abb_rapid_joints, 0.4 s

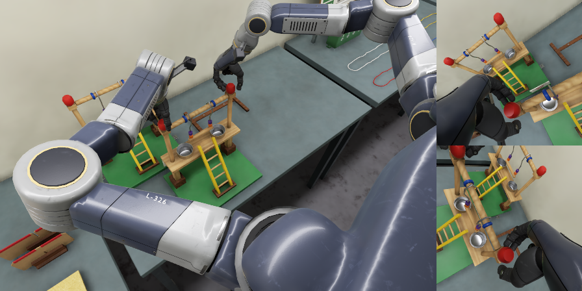R joints 28 98 -96 71 95 -64 10, 585 -102 368, -20 -14 -97, 80 54 -25, 33, tips 15 23 124, 24 71 125, 7 71 125, -10 40 66, -21 39 59. L joints 32 102 -101 80 85 -68 57, 578 150 368, -24 -3 -97, -96 -11 24, 34, tips 15 -22 125, 24 -71 125, 6 -71 126, -10 -40 66, -21 -40 59. Torso joints 817. Base. Camera 75 316 951, 48 -34 -81, -59 -81 -1
T_ROB_R: MoveAbsJ [27.6,97.8,-96.4,71.3,95.4,-63.9,10.0], vmax, fine, tool0;
T_ROB_R: g_MoveTo 33.5;
T_ROB_R: Set_thumb [14.9,22.9,124.0];
T_ROB_R: Set_index [23.5,71.4,125.1];
T_ROB_R: Set_middle [6.5,71.3,125.1];
T_ROB_R: Set_ring [-9.7,40.3,65.6];
T_ROB_R: Set_little [-21.2,39.2,59.4];
T_ROB_L: MoveAbsJ [32.2,102.3,-100.7,79.6,84.8,-68.3,56.7], vmax, fine, tool0;
T_ROB_L: g_MoveTo 34.1;
T_ROB_L: Set_thumb [14.8,-22.2,124.5];
T_ROB_L: Set_index [23.8,-71.1,125.5];
T_ROB_L: Set_middle [5.9,-71.5,125.6];
T_ROB_L: Set_ring [-9.6,-39.9,66.0];
T_ROB_L: Set_little [-21.1,-39.5,59.0];
Set_torso [817.0];
Set_base [0.0,0.0,0.0];

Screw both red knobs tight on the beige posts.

T_ROB_R: MoveAbsJ [22.4,91.5,-87.6,55.6,107.4,-78.4,-51.9], vmax, fine, tool0;
T_ROB_R: g_MoveTo 33.3;
T_ROB_R: Set_thumb [15.0,22.7,124.0];
T_ROB_R: Set_index [23.3,71.6,125.1];
T_ROB_R: Set_middle [6.5,71.4,125.1];
T_ROB_R: Set_ring [-9.7,40.4,65.7];
T_ROB_R: Set_little [-21.0,39.3,59.6];
T_ROB_L: MoveAbsJ [21.5,104.5,-105.6,72.1,86.5,-86.6,107.8], vmax, fine, tool0;
T_ROB_L: Set_thumb [14.7,-22.3,124.5];
T_ROB_L: Set_index [23.9,-71.7,125.5];
T_ROB_L: Set_middle [5.9,-71.5,125.5];
T_ROB_L: Set_little [-21.2,-38.7,59.7];
Set_torso [816.2];
Set_base [0.1,-0.1,0.0];
